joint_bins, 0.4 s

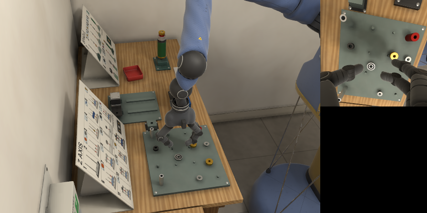R joints 113 9 -118 96 -63 20 -10, 749 82 62, -1 0 -100, -99 -11 2, 57, tips 0 -37 162, 15 58 178, -15 28 160. Torso joints 554. Base. Camera 961 933 976, -12 -76 -64, -99 16 0

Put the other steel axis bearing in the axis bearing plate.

125 122 128 122 129 127 127 85 128 129 128 128 128 128 128 128 128 129 128 128 128
